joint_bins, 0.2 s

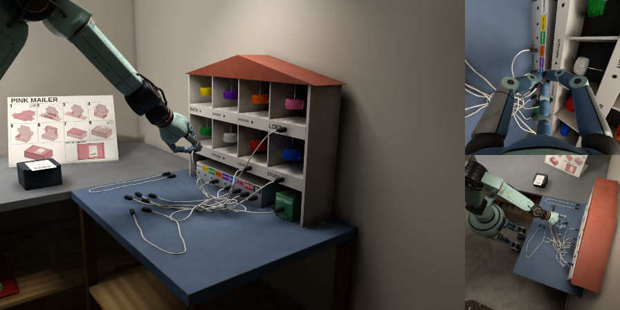R joints -4 18 108 -61 -9 90, 617 80 169, 72 19 -67, 67 -44 60, 10, tips 0 -9 146, 13 8 146, -9 11 146. Torso joints 208. Base. Camera -17 -975 454, 58 78 -24, 80 -59 1

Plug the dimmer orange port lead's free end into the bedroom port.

124 124 124 139 149 130 0 128 128 128 128 128 128 128 128 128 128 128 128 128
